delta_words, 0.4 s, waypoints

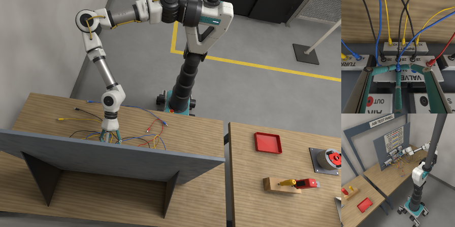R -185 994 238, -6 69 -72, 83 -37 -42, 13, tips 0 -12 200, 10 6 198, -13 8 199. Base. Camera 1964, 12 89 44, 99 -13 0

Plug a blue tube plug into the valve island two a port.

R up 1 near 2 tipnear 10 ccw 1 tipleft 1 close 13t500509497i491490496m500500500 B500500500
